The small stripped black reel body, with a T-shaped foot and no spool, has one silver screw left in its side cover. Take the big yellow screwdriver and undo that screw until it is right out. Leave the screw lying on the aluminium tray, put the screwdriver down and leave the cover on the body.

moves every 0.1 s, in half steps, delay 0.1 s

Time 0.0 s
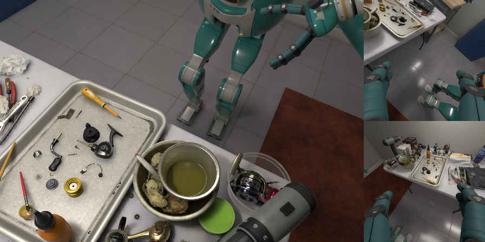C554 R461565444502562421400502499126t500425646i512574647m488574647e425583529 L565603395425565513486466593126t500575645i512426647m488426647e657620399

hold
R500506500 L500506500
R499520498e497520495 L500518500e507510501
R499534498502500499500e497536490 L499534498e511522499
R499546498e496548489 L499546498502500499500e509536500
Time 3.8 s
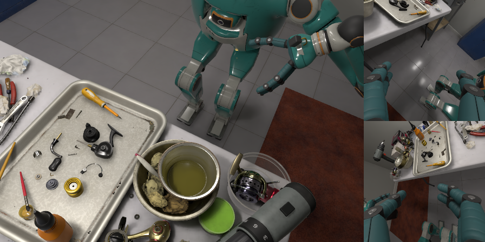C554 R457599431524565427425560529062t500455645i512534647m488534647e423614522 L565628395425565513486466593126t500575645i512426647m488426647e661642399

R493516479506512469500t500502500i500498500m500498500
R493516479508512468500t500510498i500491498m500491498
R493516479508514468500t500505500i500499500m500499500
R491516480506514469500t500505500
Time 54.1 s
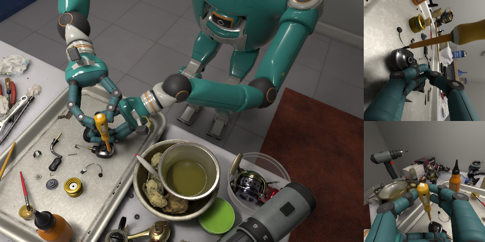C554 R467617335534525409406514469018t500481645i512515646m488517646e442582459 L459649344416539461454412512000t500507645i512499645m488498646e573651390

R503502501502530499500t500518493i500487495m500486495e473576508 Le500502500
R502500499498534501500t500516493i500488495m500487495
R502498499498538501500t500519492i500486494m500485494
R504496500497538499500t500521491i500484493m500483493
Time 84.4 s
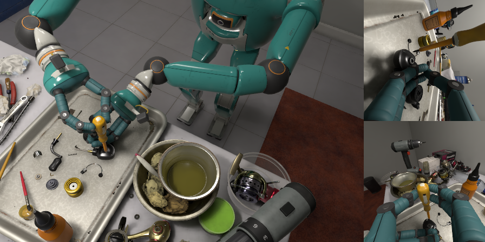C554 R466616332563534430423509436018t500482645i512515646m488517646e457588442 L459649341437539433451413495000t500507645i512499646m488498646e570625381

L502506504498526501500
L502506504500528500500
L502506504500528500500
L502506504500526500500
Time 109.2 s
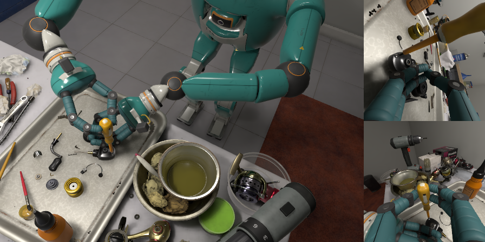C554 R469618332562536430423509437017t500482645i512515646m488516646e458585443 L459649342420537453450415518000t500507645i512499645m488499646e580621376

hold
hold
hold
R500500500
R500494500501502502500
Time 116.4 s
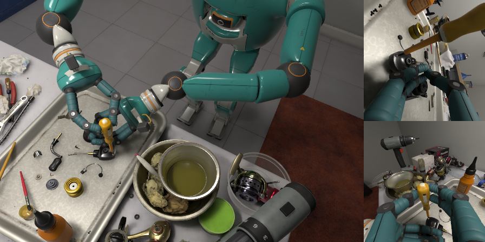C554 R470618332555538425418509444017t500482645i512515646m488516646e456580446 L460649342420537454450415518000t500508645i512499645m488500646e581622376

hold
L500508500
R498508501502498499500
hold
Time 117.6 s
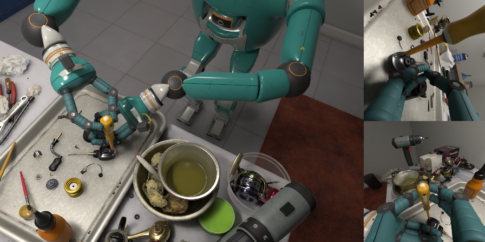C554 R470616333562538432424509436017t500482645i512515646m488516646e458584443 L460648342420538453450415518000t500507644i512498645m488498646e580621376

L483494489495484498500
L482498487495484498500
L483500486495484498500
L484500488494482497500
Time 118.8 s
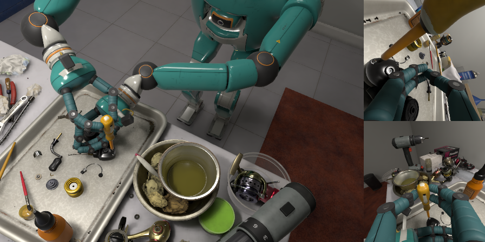C554 R470616333562538432424509436017t500482645i512515646m488516646e458584443 L452648335438536430442419510000t500507644i512498645m488498646e562622385

hold
R497500495500516500500 L502504499e499494498
R492500490500532500500 L503506501
R495500496500538500500t500518492i500486494m500487495 L505502504500506500500
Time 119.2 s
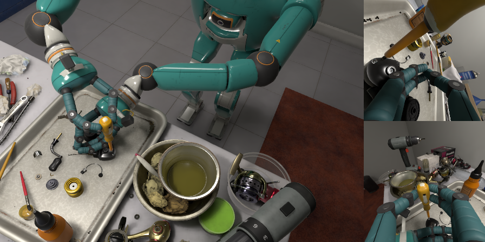C554 R469616332556538427419509442017t500482645i512515646m488516646e457582444 L452649335438536430442419510000t500507644i512498645m488498646e562622385

R500502500500538500500t500520491i500484493m500485494 L504504507500512500500
R504500503500538500500t500519492i500485494m500486495 L504502507500516500500
R501500502501538502500t500516494i500487495m500488496 L504502507500518500500
R501500502501538502500 L504502507500520500500
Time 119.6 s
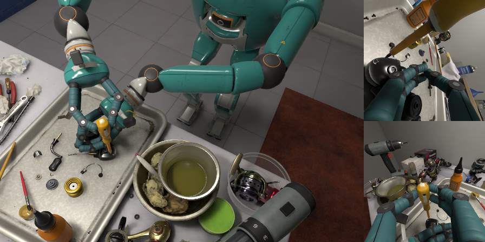C554 R469616332533538414406509468017t500482645i512515646m488516646e454572452 L453649337432535436443419516000t500507644i512498645m488498646e566621383

R503502501500538500500 L504502507500518500500
R503502501500536500500 L503502505500516500500
R502502499501536502500 L503502505500516500500
R502500499501538502500e492524493 L503502505500512500500t500498499
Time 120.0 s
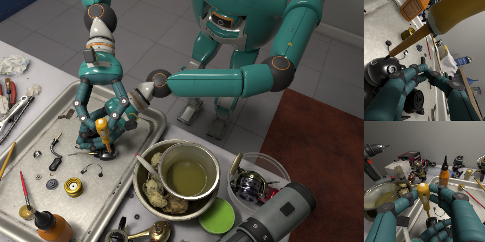C554 R469617332508538408401509495017t500482645i512515646m488516646e451572455 L453649339424536446446419523000t500507644i512499645m488498646e571621380

R503500501500538500500 L502502504500508500500
R503500501498538501500 L500504500
R504498498498538501500 L500506500
R504500498500538500500t500519492i500485494m500486495e542492468 L500508500
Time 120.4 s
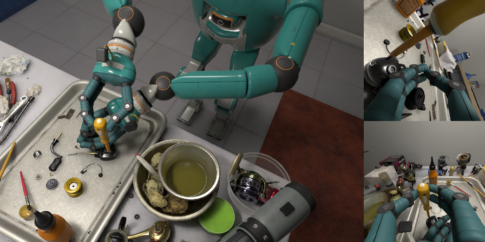C554 R469616332481538409403509523017t500482645i512515646m488516646e452575452 L454649339421536450447420526000t500507644i512499645m488498646e573620379

R504500498500538500500t500516493i500487495m500488495 L499510498
R504502498500538500500
R504500498500538500500
R505500497501538502500 L499510498501500502500
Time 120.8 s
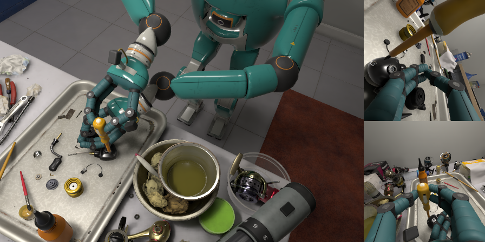C554 R469616332457538418414509550017t500482645i512515646m488516646e461575445 L454649339422536450446420526000t500507644i512499645m488498646e573620379

R505500497501538502500t500518493i500486494m500487495 Lt500497500
R503502496500538500500t500516494i500487495m500488496
R503502496500538500500
R504500495500538500500 Lt500498499
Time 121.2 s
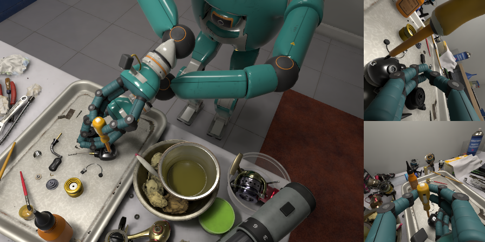C554 R469616332435538434432509573017t500482645i512515646m488516646e474577437 L454649339421536450446420526000t500507645i512499645m488498646e573620379

R505502497500536500500
R504504498500526500500
R504504498501518502500
hold
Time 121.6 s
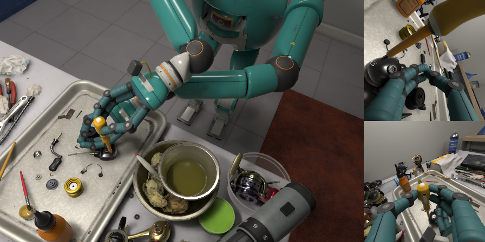C554 R470617332422539451450509586017t500482645i512515646m488517646e488584430 L454649339421536450446420526000t500507645i512499645m488498646e573620379

R501504497498502501500
R497500499
hold
R500500500
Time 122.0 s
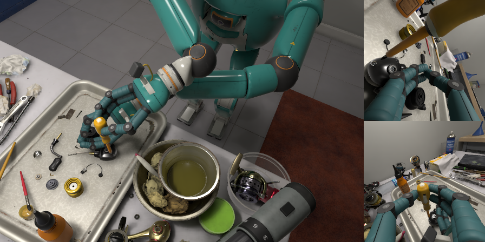C554 R470617332420538453452509588017t500482645i512515646m488517646e491586429 L454649339421536450446420526000t500507645i512499645m488498646e573620379

R505502502
R509502504
R508504502
R503504501
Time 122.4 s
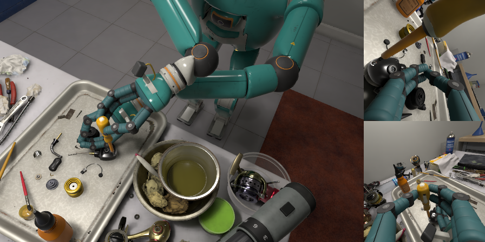C554 R472617333420538453452509587017t500482645i512515646m488517646e491585429 L454649339421536450446420526000t500507645i512499645m488498646e573620379

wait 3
R500502500
hold
R500502500
R500504500
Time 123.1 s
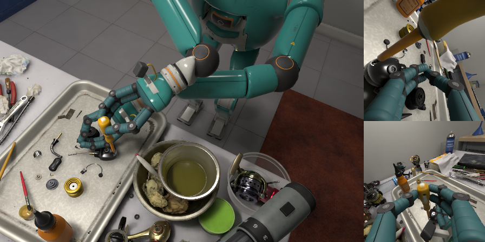C554 R472618333420538453452509587017t500482645i512515646m488517646e491585429 L454649339421536450446420526000t500507645i512499645m488498646e573620379

R500506500
R499506498
R499508498
hold
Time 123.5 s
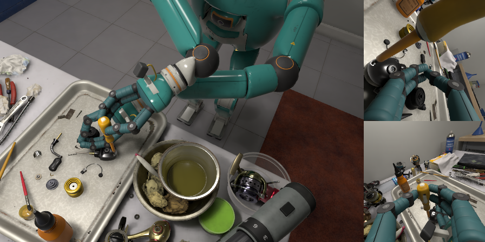C554 R472618333420538453452509587017t500482645i512515646m488516646e491585429 L454649339421536450446420526000t500507645i512499645m488498646e573620379

R500508500502500499500t500519492i500485494m500486495
Rt500521490i500483493m500484494
Rt500524489i500481492m500482493
hold
R499506498t500523489
R498502496
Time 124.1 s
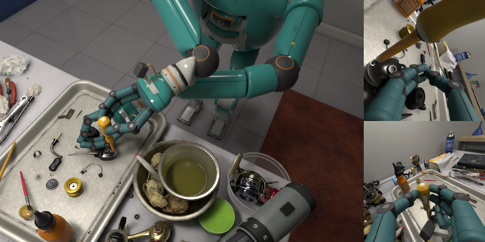C554 R472618333420538453453509588017t500482645i512515646m488516646e491586429 L454649339421536450446420526000t500507645i512499645m488498646e573620379

R498498496
Rt500521491i500483493m500484494
Rt500516494i500487495m500488496
R499504498
R499506498
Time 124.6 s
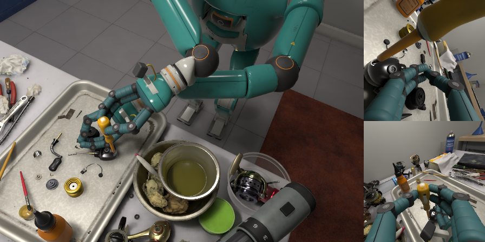C554 R472618333420538453452509588017t500482645i512515646m488516646e491586429 L454649339421536450446420526000t500507645i512499645m488498646e573620379

R500508500
Rt500518492i500486494m500487495
Rt500520491i500484493m500485494
Rt500522489i500482492m500483493
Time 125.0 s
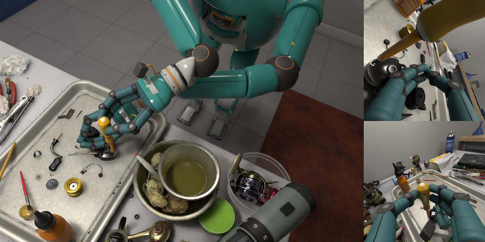C554 R472618333420538453452509588017t500482645i512515646m488516646e491586429 L454649339421536450446420526000t500507645i512499645m488498646e573620379

Rt500523489m500482493
hold
R499508498500498500500i500481492
R496508497500484500500
R496508500502468499500 L500510500
R492508502502462499500e426458536
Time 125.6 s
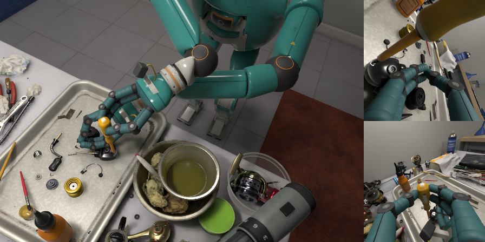C554 R472618333423537449448509585017t500482645i512515646m488516646e488584430 L454649339421536450446420526000t500507645i512499645m488498646e573620379

R492508502502460499500e432464535
R494508501502460499500
R494508501502460499500 L501510497
R494508501502460499500
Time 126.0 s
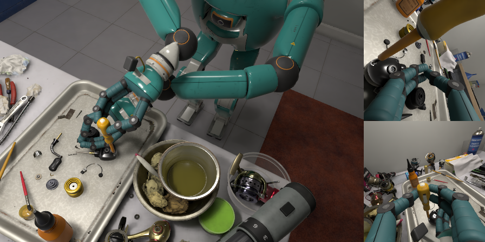C554 R471618333440537429426509567017t500482645i512515646m488516646e473576438 L454649340421536450446420527000t500507645i512499645m488498646e573620379

R495508503502460499500 L502510499
R494508501502460499500
R494508501502460499500
R494508501502460499500
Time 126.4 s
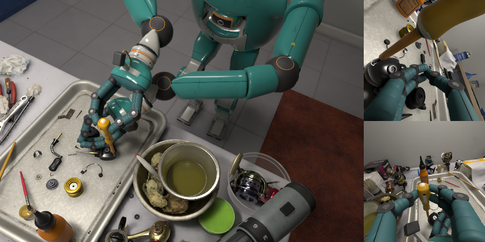C554 R471618333463538415410509542017t500482645i512515646m488516646e460574446 L454649340421536450446420527000t500507645i512499645m488498646e573620379

R494508501502460499500e457504535
R495508498502460499500e466504530
R495508498500460500500e468512525
R495510498500460500500e475510521
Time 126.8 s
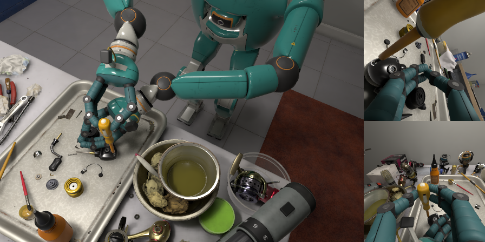C554 R471618333490538408402509515017t500482645i512515646m488516646e451575453 L454649340421536450447420527000t500507645i512499645m488499646e573620379

R496510500503460501500e495490512
R496508500503460501500
R495508498500460500500
R494508497500460500500e526490481
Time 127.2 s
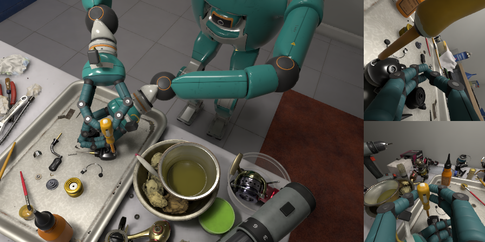C554 R471618333517538409401509485017t500482645i512515646m488516646e450573456 L454649340421536450446420527000t500507645i512499645m488499646e573620379

R495508498502460499500e515512478
R495506498502460499500e511528474
R496506497501460502500
R498508496501460502500e512558459
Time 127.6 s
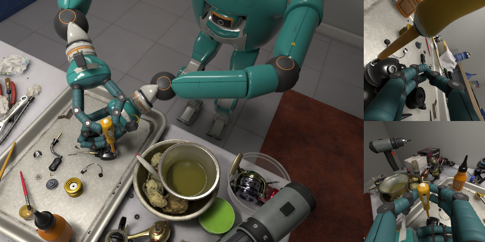C554 R470618333543537418410509457017t500482645i512515646m488516646e454574451 L454649340421536450446420526000t500507645i512499645m488499646e573620379

R499508498502464499500
R497508499502478499500
hold
hold
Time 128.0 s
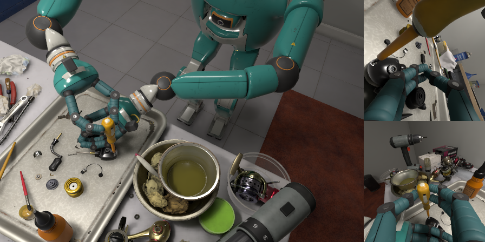C554 R470618333561538430423509437017t500482645i512515646m488516646e457585443 L454649340421536450446420526000t500507645i512499645m488499646e573620378

hold
R502502499
R502496499
R500494500500514500500t500520491i500483493m500484493
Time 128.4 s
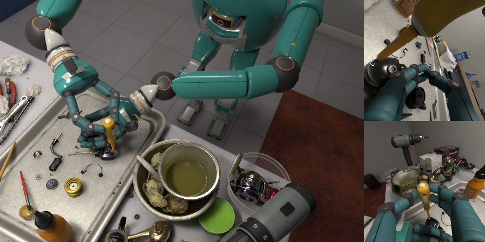C554 R471618333562538431423509436017t500482645i512515646m488516646e457585443 L454649340421536450446420526000t500507645i512499645m488499646e574620379

R500494500500530500500t500516494i500487495m500488495
R501496502500538500500t500517493i500486494m500487495
R501500502501538502500t500516494i500487495
R501500502500538500500m500488496
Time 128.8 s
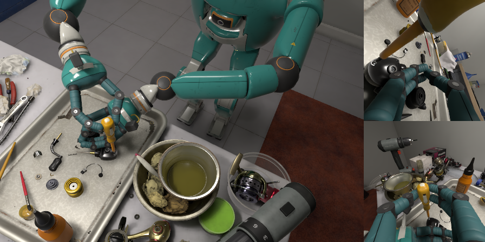C554 R471617332545538419411509455017t500482645i512515646m488516646e454576450 L454649340421536450446420526000t500507645i512499645m488498646e574620379

R501500502500538500500
R500502500501536502500
R502502499501536502500
R502504499500538500500
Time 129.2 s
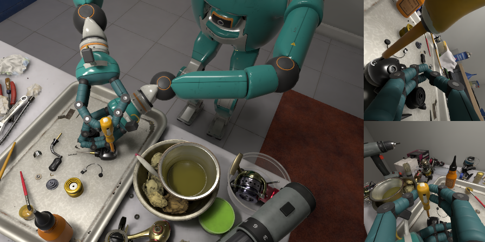C554 R471617333521538410402508481017t500482645i512515646m488516646e452571455 L454649340421536450446420526000t500507645i512499645m488498646e574620378

R500504500500538500500
R502500499500538500500
R504498498500538500500
R504502498500538500500
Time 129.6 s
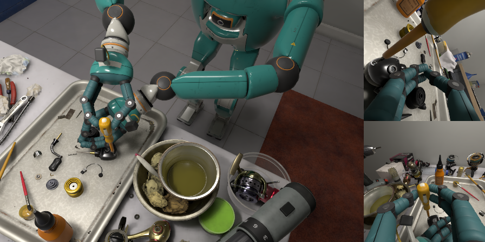C554 R471617333494538408401509510017t500482645i512515646m488516646e450574455 L454649340421536450446420526000t500507645i512499645m488498646e574620378

R502502499500538500500
R504502498500538500500 Lt500499499
R503500496500538500500
R504500498501538502500m500488495
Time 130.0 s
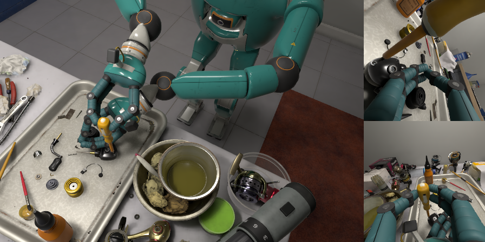C554 R471617333469538413408509537017t500482645i512515646m488516646e456575449 L454649340421536450446420526000t500507645i512499645m488498646e574620379

R504500498501538502500 Lt500498499i500498500
R504500498500538500500t500518493i500486495m500487495
R503502496500538500500t500516493i500487495m500488495e564506463
R504502495500538500500
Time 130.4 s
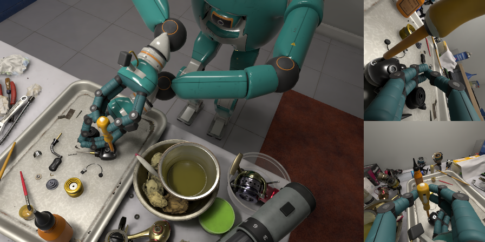C554 R471617333445538426422509562017t500482645i512515646m488516646e467575441 L454649340421536450446420526000t500507645i512499645m488498646e574620379

R505500497500536500500t500517493i500486494m500487495
R505502497500536500500t500520491i500484493m500485494
R504500495499536503500t500516494i500487495m500488496
R504504495501528502500
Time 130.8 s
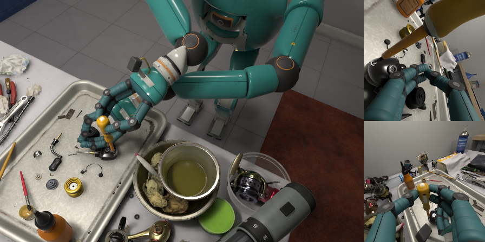C554 R471617333427538444442509581017t500482645i512515646m488516646e482579433 L454649340421536450446420526000t500507645i512499645m488498646e573620379

R502504499500518500500
R500502500498510501500
hold
hold
